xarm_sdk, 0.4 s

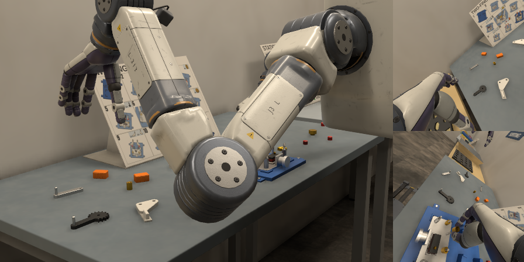R 407 -48 881, 0 0 -100, 14 99 0, 3, tips 15 33 125, 16 59 125, 6 44 70, -10 41 62, -22 39 56. L 355 482 1045, 0 0 -100, -100 0 0, 96, tips 15 12 123, 21 -106 124, 4 -106 125, -13 -107 122, -28 -104 102. Base. Camera -411 1016 1233, 68 -69 -24, -72 -70 -2
right.set_servo_cartesian([407.2, -48.2, 880.6, 180.0, -0.1, 171.7])
right.set_gripper_position(26)
right.move_thumb(15.3, 33.4, 124.5)
right.move_index(15.8, 58.8, 125.3)
right.move_middle(6.2, 43.9, 70.0)
right.move_ring(-10.3, 40.9, 61.8)
right.move_little(-21.6, 39.3, 56.3)
left.set_servo_cartesian([354.8, 482.0, 1045.4, -179.9, 0.0, -90.0])
left.set_gripper_position(850)
left.move_thumb(15.1, 12.0, 123.1)
left.move_index(21.1, -105.6, 124.2)
left.move_middle(4.0, -106.2, 125.3)
left.move_ring(-12.6, -106.9, 121.5)
left.move_little(-28.1, -104.4, 102.2)
base.move(0.0, 0.0, 0.0)

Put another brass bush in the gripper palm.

right.set_servo_cartesian([407.8, -49.0, 871.2, 180.2, -0.1, 171.8])
right.set_gripper_position(1)
right.move_thumb(15.9, 37.1, 123.6)
right.move_index(16.5, 55.7, 125.1)
right.move_middle(6.1, 43.8, 69.7)
right.move_ring(-10.5, 41.1, 61.6)
right.move_little(-21.3, 39.2, 56.2)
left.set_servo_cartesian([355.1, 482.3, 1045.0, -180.0, 0.0, -90.0])
